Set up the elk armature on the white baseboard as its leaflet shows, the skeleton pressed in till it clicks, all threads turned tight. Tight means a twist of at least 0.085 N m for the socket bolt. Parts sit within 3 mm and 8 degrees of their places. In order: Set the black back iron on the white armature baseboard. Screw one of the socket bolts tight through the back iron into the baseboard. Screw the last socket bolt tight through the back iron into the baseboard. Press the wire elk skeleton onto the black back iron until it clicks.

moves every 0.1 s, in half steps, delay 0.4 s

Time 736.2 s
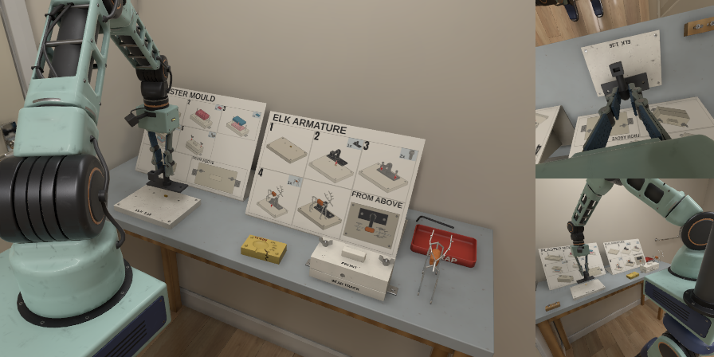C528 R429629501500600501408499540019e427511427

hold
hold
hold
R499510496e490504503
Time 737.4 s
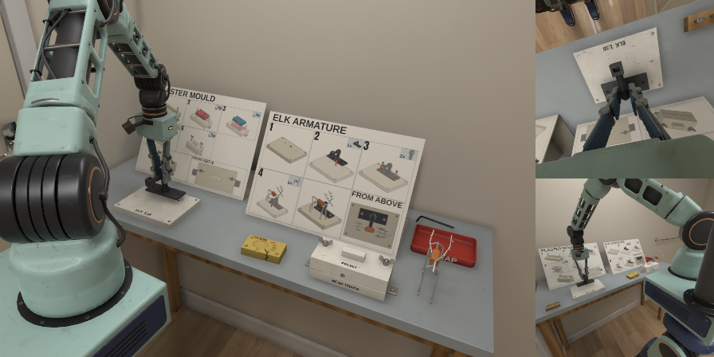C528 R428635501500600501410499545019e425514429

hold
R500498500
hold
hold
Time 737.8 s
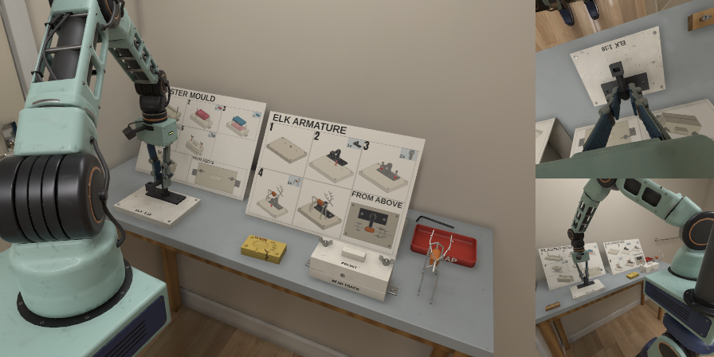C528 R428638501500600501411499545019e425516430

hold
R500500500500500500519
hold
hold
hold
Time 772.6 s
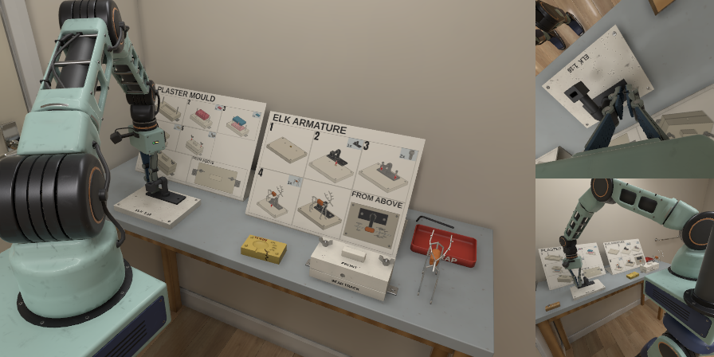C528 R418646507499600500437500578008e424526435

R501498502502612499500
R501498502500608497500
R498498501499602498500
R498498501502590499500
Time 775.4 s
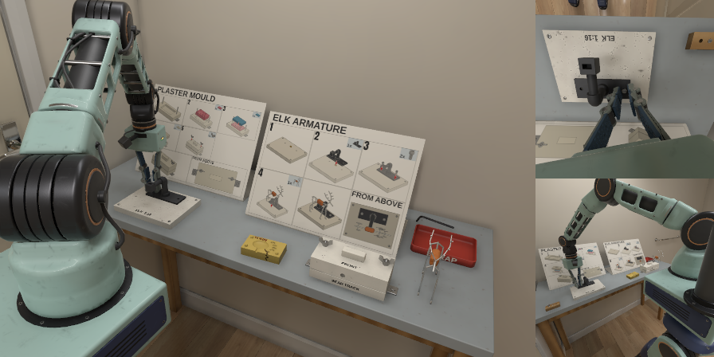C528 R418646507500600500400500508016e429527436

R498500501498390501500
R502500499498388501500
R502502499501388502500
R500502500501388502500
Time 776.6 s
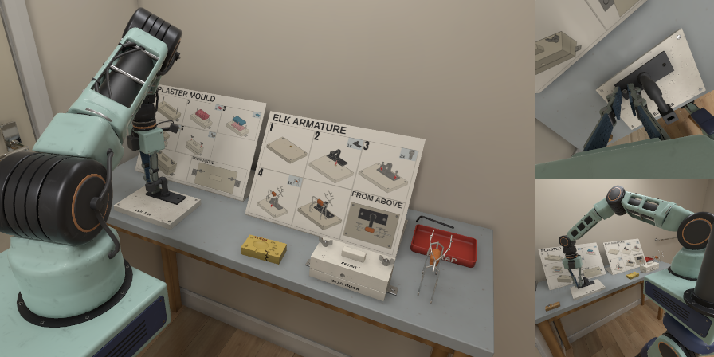C528 R418646507500600500576500435016e448532438

R500500500500410503500
R500502500501446502500
R498500501500482500500
hold
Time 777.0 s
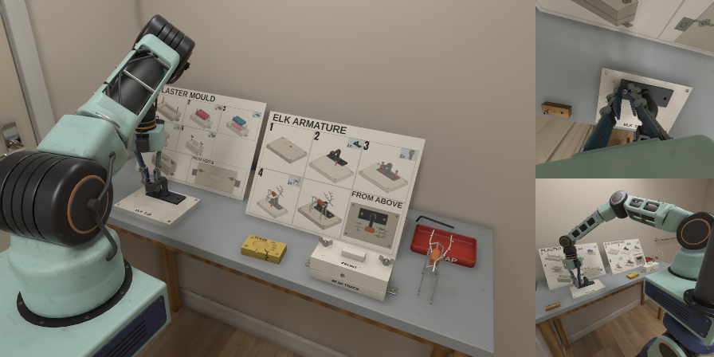C528 R418646507501600500599499513016e453535438

hold
R502500499500516500484
R502500499500534500500
R500500500500556500500
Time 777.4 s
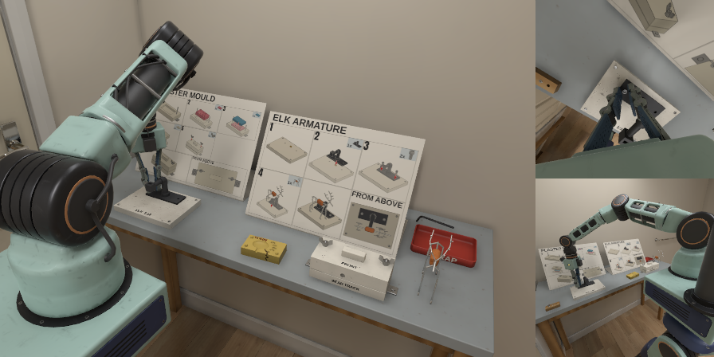C528 R418646508500600500590500544016e457538438

R500500500500578500500
R500500500500592497500
R500500500500602497500
R500500500499604498500
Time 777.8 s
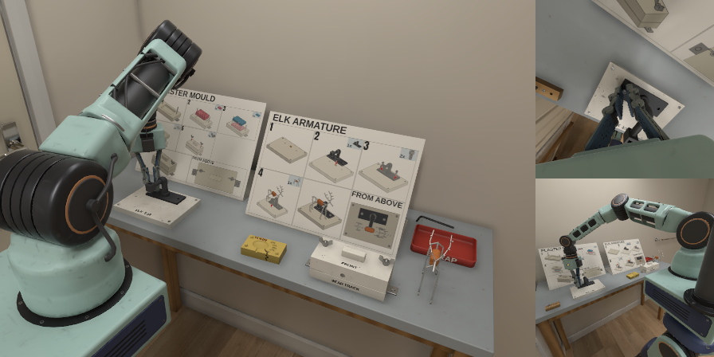C528 R418646507500600500596500527009e456538438

R500500500500604500500
R500500500500604497500
R500500500500604497500
R500500500499606498500
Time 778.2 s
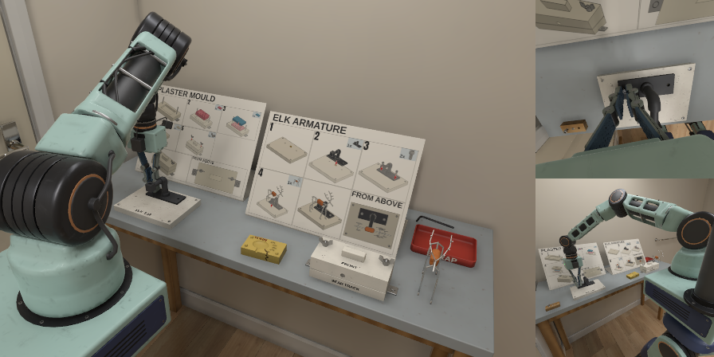C528 R418646507500600500591500458007e452534438

R500500500500606500500
R500500500499606498500
R500500500500604497500
R500500500500604497500
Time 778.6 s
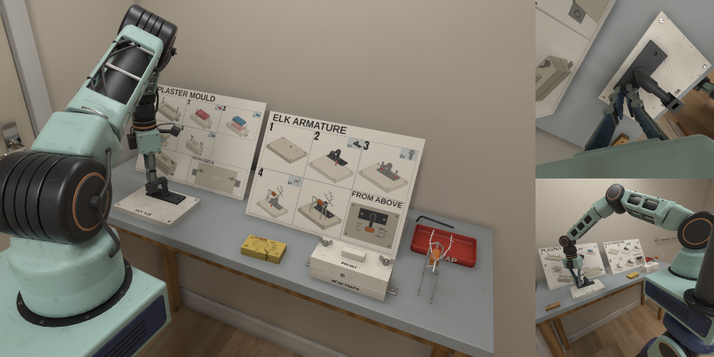C528 R418646507500600500535500406007e446531437

R500500500499604498500
R500500500499604498500
R500500500500602497500
R500500500502604499500
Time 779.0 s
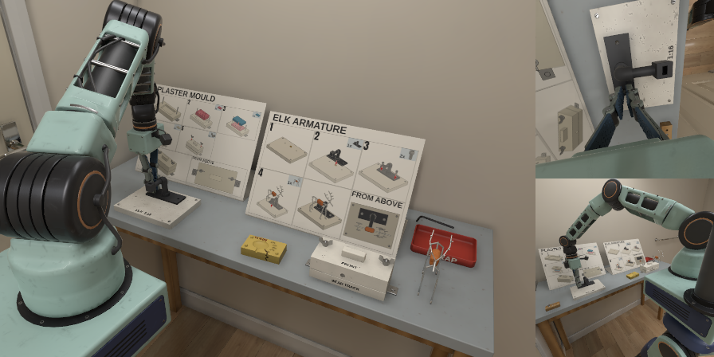C528 R418646507500600500457500410007e440528437

R500500500502606499500
R501500502499606498500
R501500502499606498500
R501500502500604497500
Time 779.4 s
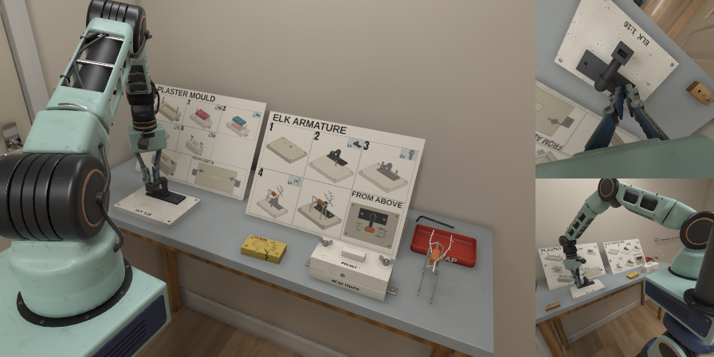C528 R418646507500600500406500466007e434527437

R501500502500604497500
R501500502502604499500
R501500502502606499500
R501498502500604497500
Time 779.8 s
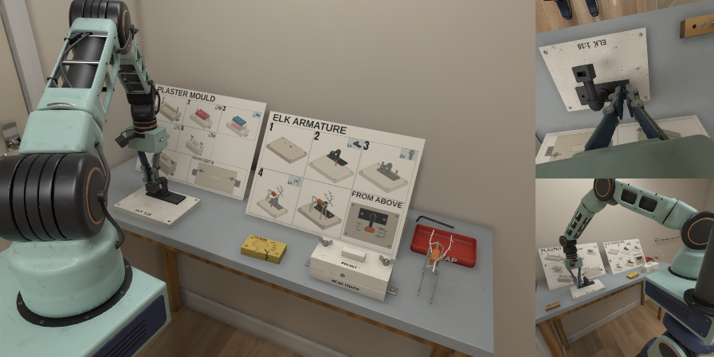C528 R418646507499600499410500544007e428526436

R501498502500604497500
R503498500500604497500
R503498500500606497500
R503498500500602497500
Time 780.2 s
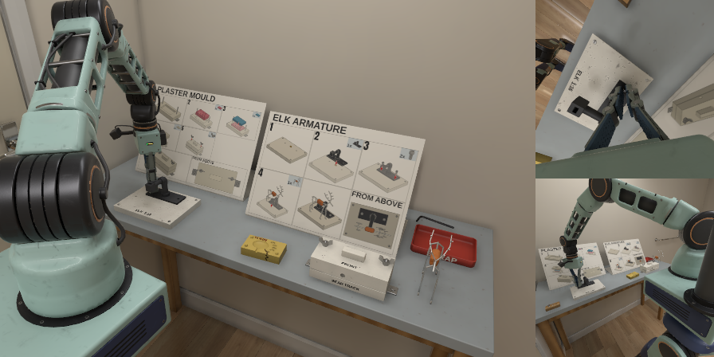C528 R418646507499600500468500595007e421526435

R503498500500602497500
R503498500500592497500
R503498500500578497500
R503498500502564499500
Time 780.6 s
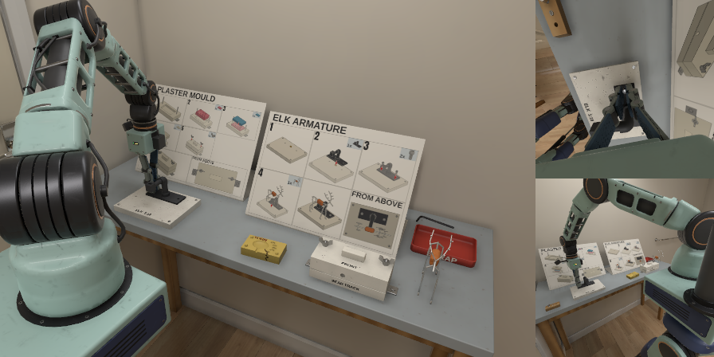C528 R418646507499600500545500589007e414527434

R503498500500554500500
R503498500500544500500
R500498500500534497500
R500498500500528497500
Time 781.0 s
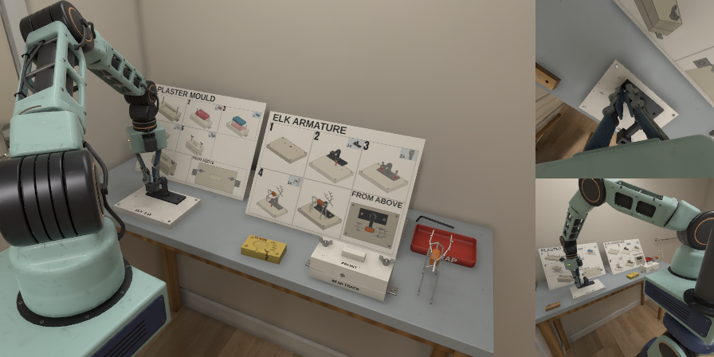C528 R418646507500600500590500544007e409529433

R501498502500520500500
R503498500500510500500
R503498500500504500500
hold
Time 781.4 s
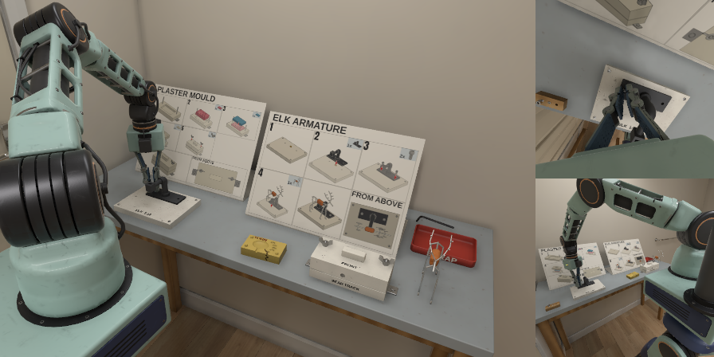C528 R418646507500600500599500514007e406530433

hold
R500498500500500500510
R500498500500500500509
hold
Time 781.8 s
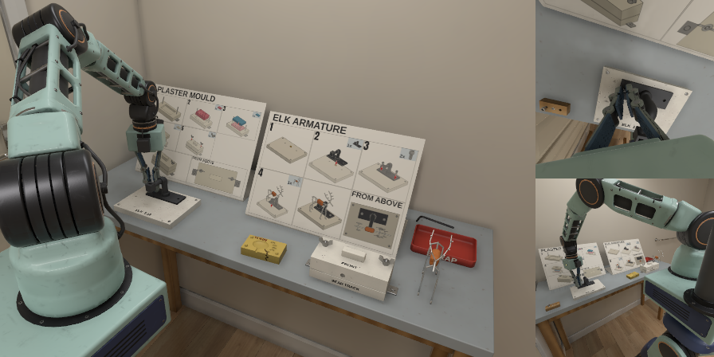C528 R418646507500600500600500507007e406531433

hold
R500492500
R500474500
R497460500500490500506
R492452499500474500500
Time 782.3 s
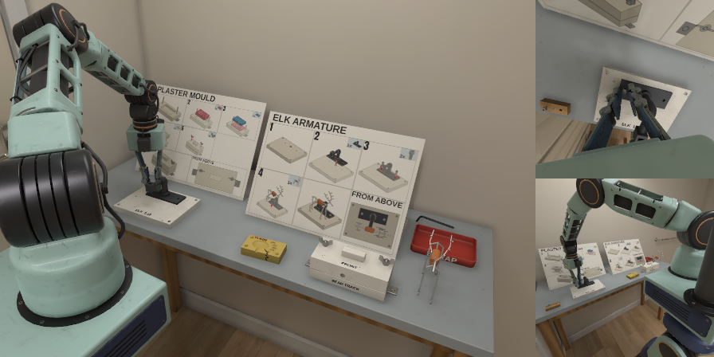C528 R418646507500600500600500507017e406531433

R483462498500448500500
R478482497500422500500
R473496498500406500500
R472500499500404500500
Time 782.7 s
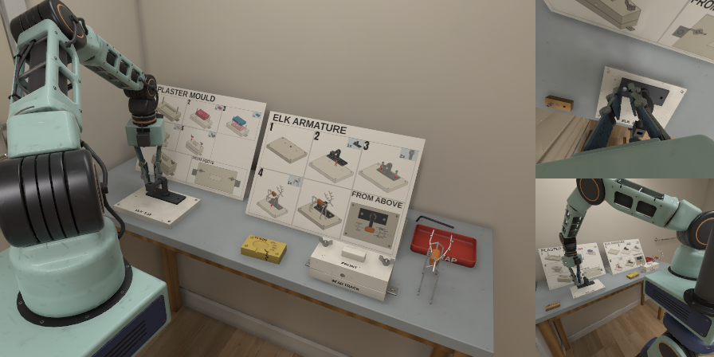C528 R418641507500600500600500510017e406528432

R470498497500400500500
R472498499500402500500
R470498500498400501500
R472500499498402501500
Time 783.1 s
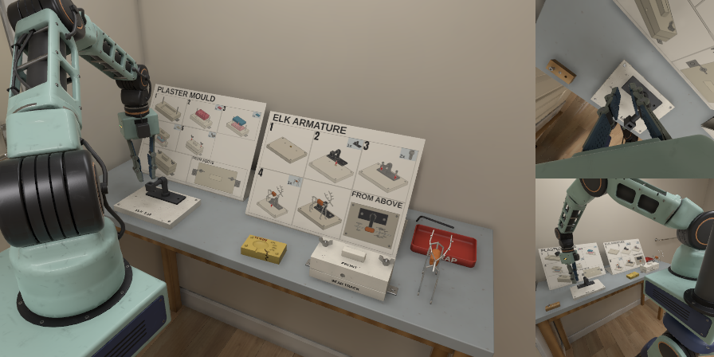C528 R414636507500600501581500559023e408523430

R470500497500404500500
R470500497500402500500
R472500499498402501500
R472500499498402501500
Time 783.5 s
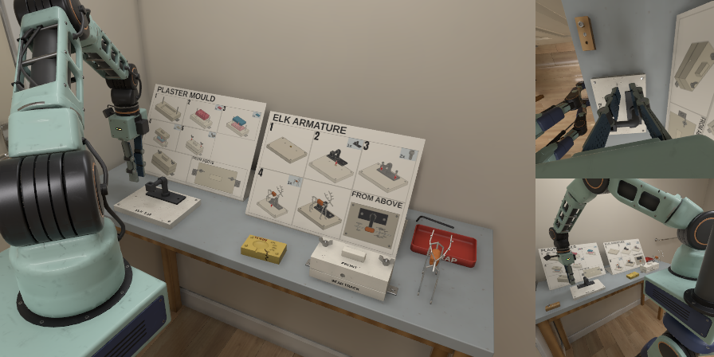C528 R407635507500600500519500598023e410522430

R472498499501402502500
R470498497501400502500
R473500498500402500500
R472500499498402501500
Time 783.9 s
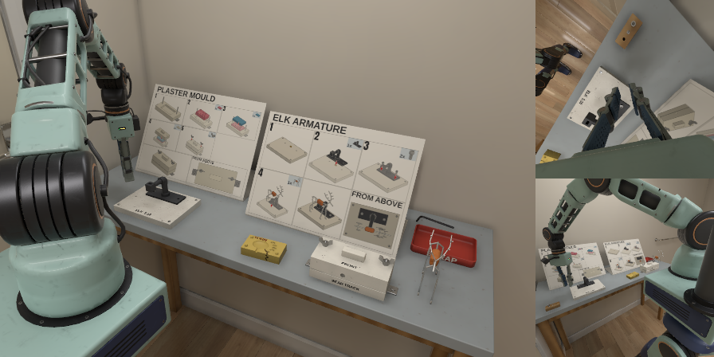C528 R401635506500600500448500585023e413522431

R470500497498402501500
R472498499500402500500
R470498497500402500500
R472498499500402503500
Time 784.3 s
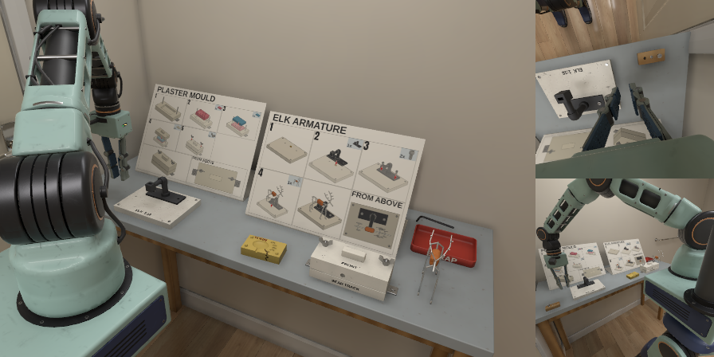C528 R395635506500600501404500528023e415522432

R472500499500402503500
R470500497500400500500
R470500497500402500500
R472498499500402500500
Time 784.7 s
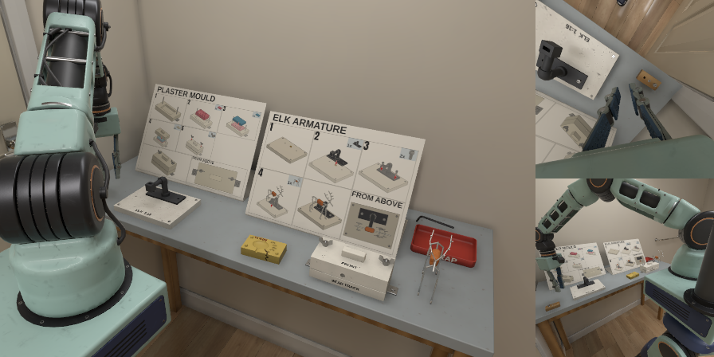C528 R388635506500600500411500455023e417524433

R472500499498402501500
R469500498500402503500
R472500499501402502500
R472498499501400502500
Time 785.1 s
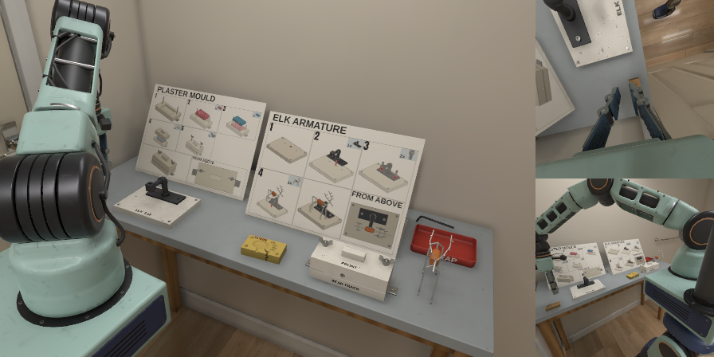C528 R382635505500600500465500407023e419527435

R472498499500406500500
R476500498500416500500
R480500497498434501500
R489500498498458501500
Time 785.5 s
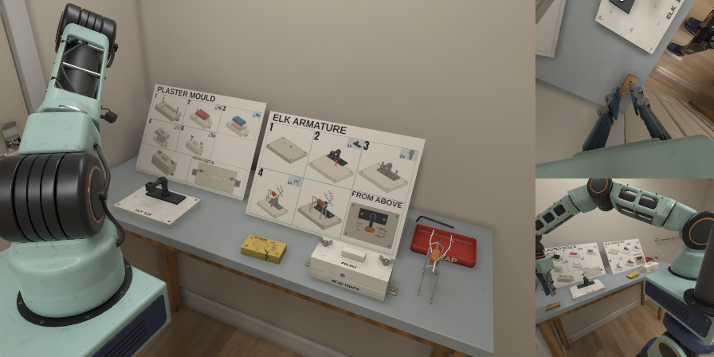C528 R376635505500600500537500407023e419531437

R493500500500476500500
hold
hold
R500500500500500500500
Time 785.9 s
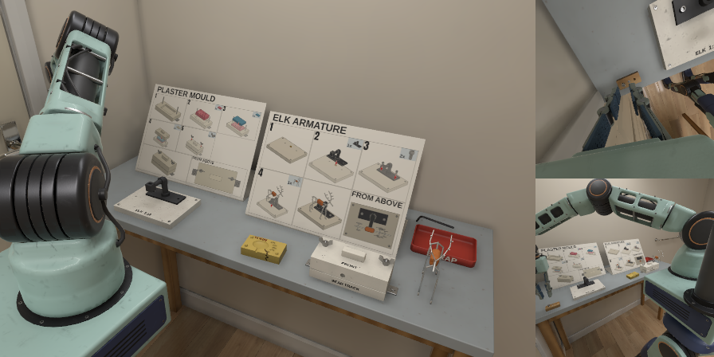C528 R370634505500600500584500446023e419535438

hold
R500500500
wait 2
R500518500501500502500
R500538500
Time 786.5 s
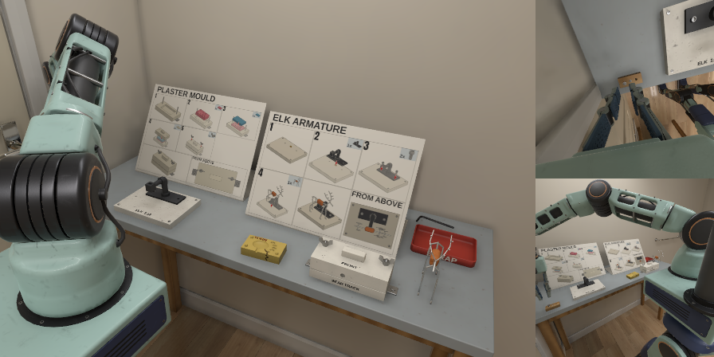C528 R369634505500600499590499455023e418535438

R502548499
R499548498
R499540498
R500530500
R501516502
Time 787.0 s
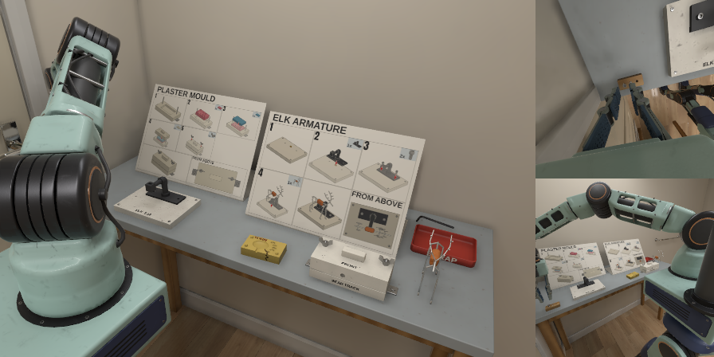C528 R370639505500600500590500455023e418537439

hold
hold
R500500500500500500477
hold
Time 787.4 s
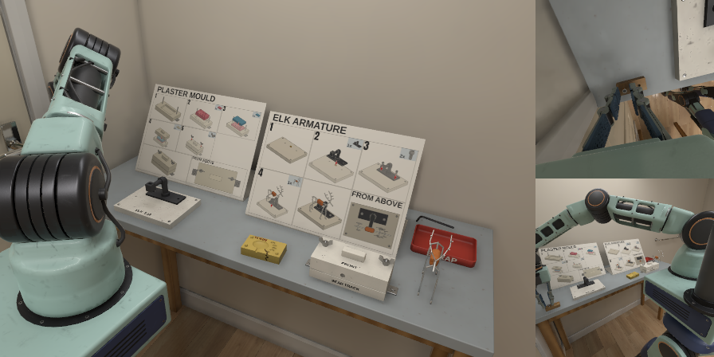C528 R370647505500600500590500455023e418542440

hold
hold
hold
hold
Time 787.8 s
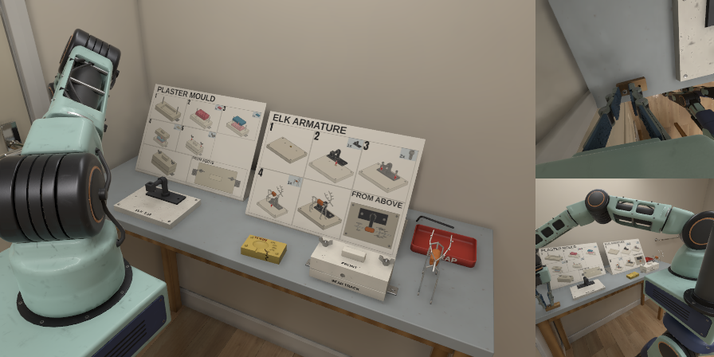C528 R370647505500600500590500455015e417542440

hold
hold
R500488500
R500472500
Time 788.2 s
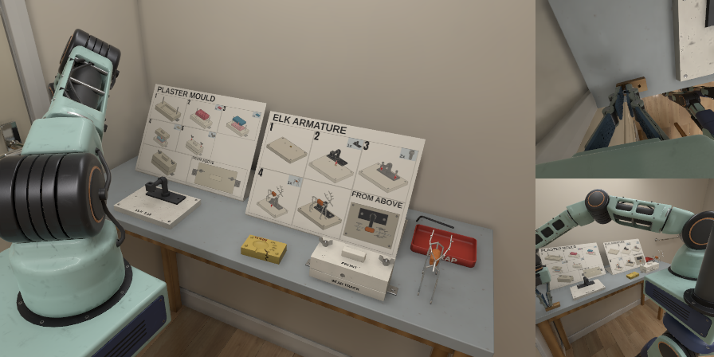C528 R370647505500600500590500455008e417542440

R500458500
R506450498500498500500
R538450494500490500500
R573452488500480500500
R598456484498476501500
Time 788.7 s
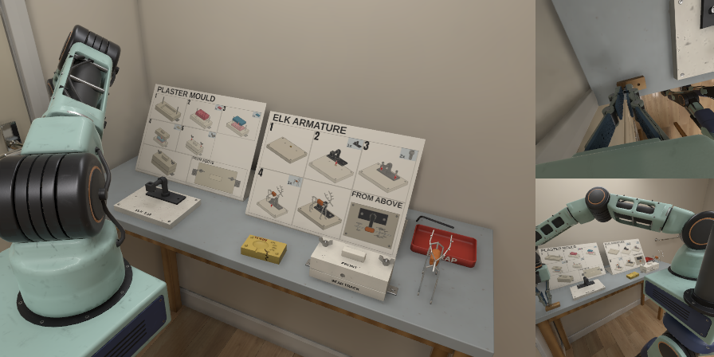C528 R369643505500600500590500455008e418540440

R606460481497474500500
R606462478497472500500e586454475
R606464478497472500500
R607468479498474501500
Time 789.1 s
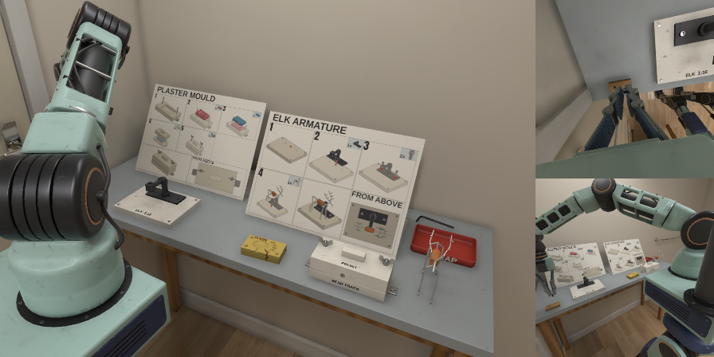C528 R380633503500600501594501465008e425530437

R607474479498472501500
R608484481499470498500
R608496484499468498500
R601522492497468500500
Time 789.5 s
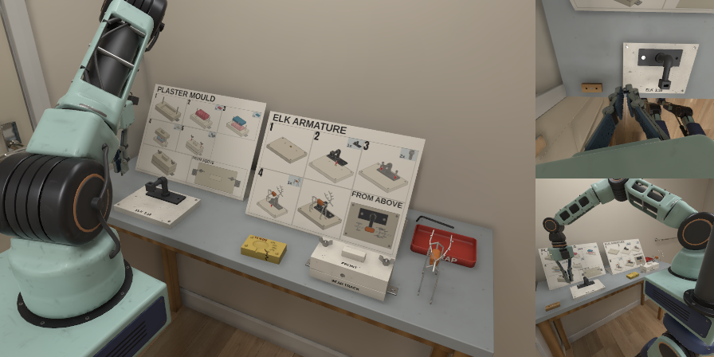C528 R403625498499600501599501484008e444519431

R593546500498466501500
R567566510500470500500
R540568513502478499500
R518554511502486499500
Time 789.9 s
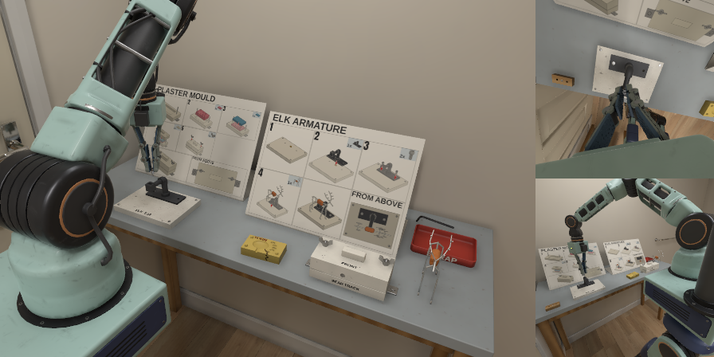C528 R427623494500600500600500508008e459513424

R509534508
R504514505502498499500
R501506502
hold
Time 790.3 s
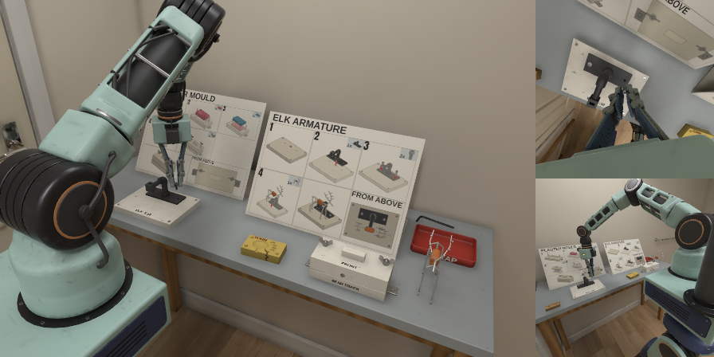C528 R440636496499600499596501527008e469521425

hold
hold
hold
hold
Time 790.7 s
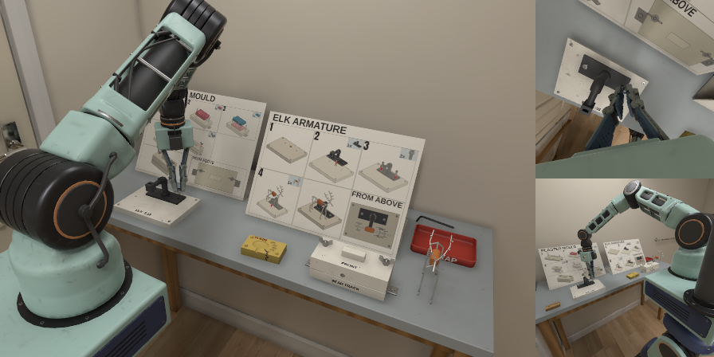C528 R440639497500600500596500529008e469524427

R498502501
R495506504
R494510502
R494510502
R494510502
R497510502
R498510501
R500510500
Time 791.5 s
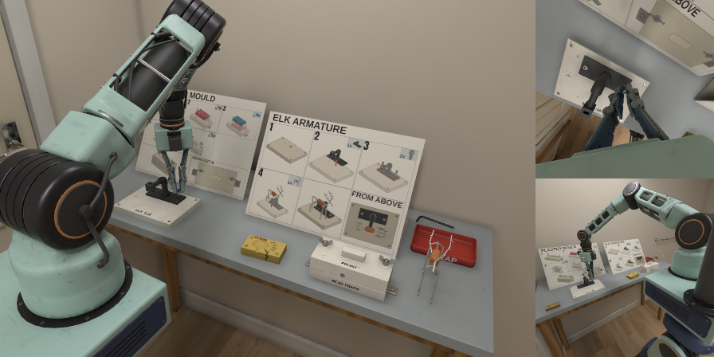C528 R440640497500600500596500529008e469525428

R500512500
R500512500
R500510500
R500508500
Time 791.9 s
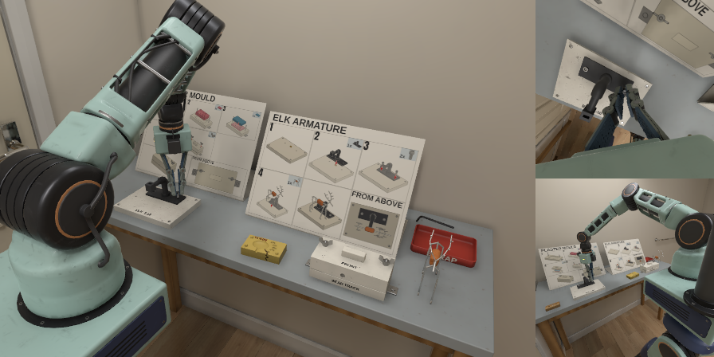C528 R439643497500600500596500529008e468526429

R500506500
hold
hold
R498502501500514500500
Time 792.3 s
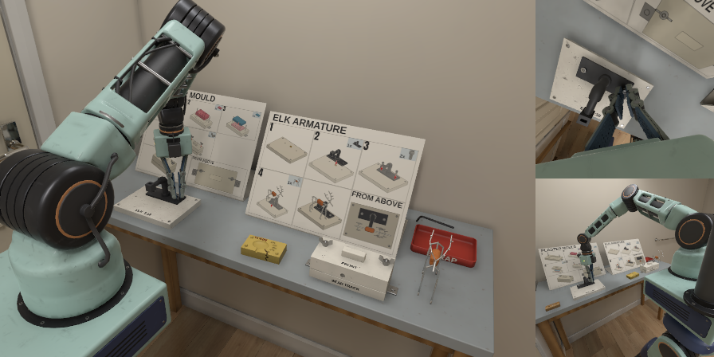C528 R439645497500600500596500529008e468527430

R498502501500534500500
R498502501500560500500
R498502501499582498500
R498502501499598498500
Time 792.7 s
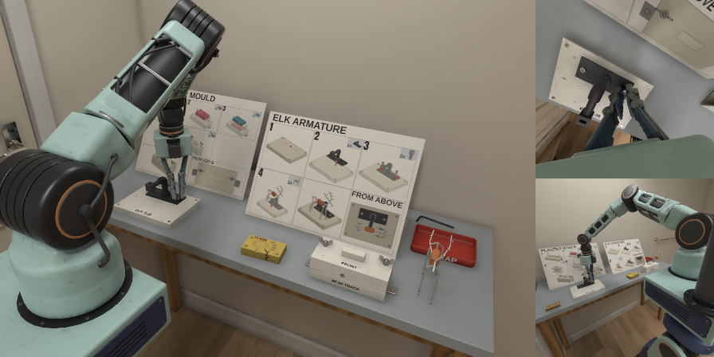C528 R439645497500600500596500528008e468528430

R498502501500608500500
R498502501502612499500
R498502501500612497500
R498502501499610498500
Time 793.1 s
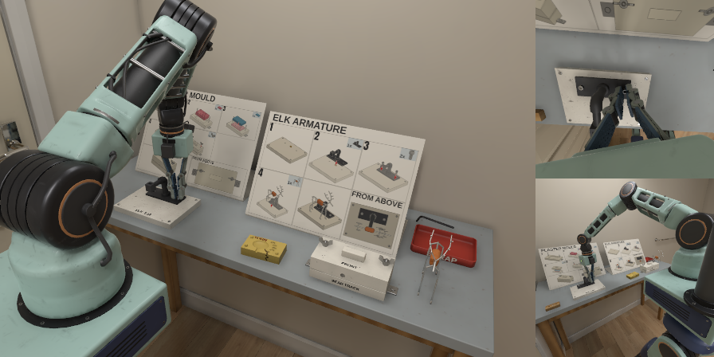C528 R439645497500600500598500479008e465526430

R498502501500612500500
R498502501499612498500
R497502502499612498500
R498502504499610498500
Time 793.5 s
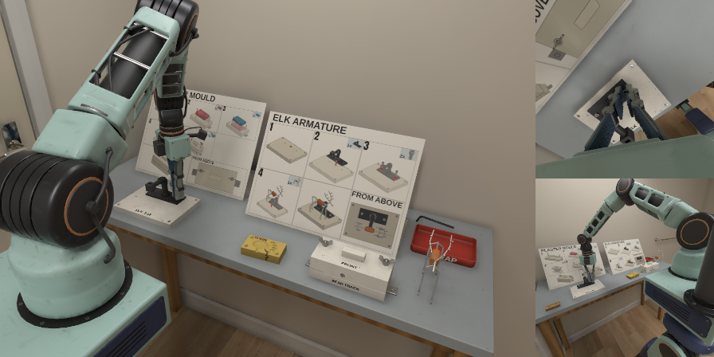C528 R439645497500600500550500413008e458522430

R498502504502612499500
R498502504502612499500
R498500504502612499500
R498500504500610497500
